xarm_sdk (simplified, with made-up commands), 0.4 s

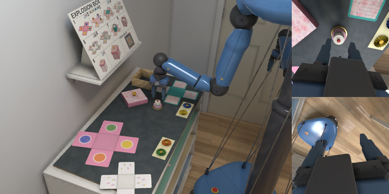R 289 -369 966, 0 0 -100, 0 -100 0, 94. L 353 447 960, 0 0 -100, -75 -66 0, 45. Base. Camera -786 1111 1881, 73 -37 -58, -45 -89 1
right.set_servo_cartesian([289.5, -369.1, 966.1, 180.0, 0.0, 0.0])
right.set_gripper_position(850)
left.set_servo_cartesian([353.0, 447.1, 959.6, -179.8, 0.0, -48.7])
left.set_gripper_position(403)
base.move(0.0, 0.0, 0.0)

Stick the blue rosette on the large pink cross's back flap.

right.set_servo_cartesian([289.5, -369.2, 966.1, 180.0, 0.0, 0.0])
left.set_servo_cartesian([327.0, 384.3, 956.4, -179.9, 0.0, -48.7])
left.set_gripper_position(467)
